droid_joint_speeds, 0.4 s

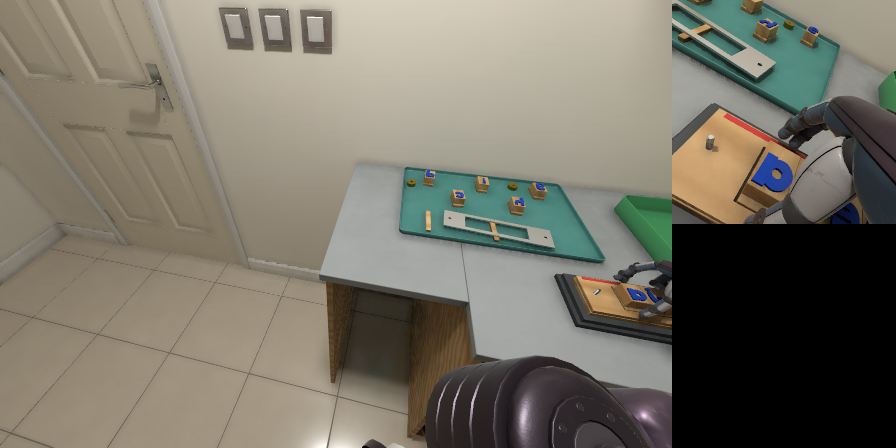R joints 109 135 -96 52 110 -66 -35, 3 -696 52, 23 20 -95, 65 -76 -1, 68, tips 12 -1 104, 20 80 106, 5 79 105, -9 35 50, -18 34 46. Torso joints 593. Base. Head -37 43. Camera 114 -54 519, 58 -44 -68, -60 -80 0

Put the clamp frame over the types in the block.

[-0.03, 0.01, 0.03, 0.03, 0.00, -0.01, 0.03, 0.17, 0.000, 0.003, 0.000, 0.000, 0.000, 0.000, 0.000, 0.000, 0.000, 0.000, 0.001, 0.002, -0.003, 0.001, 0.001, 0.000, 0.000, 0.000, 0.000, 0.00, 0.00]
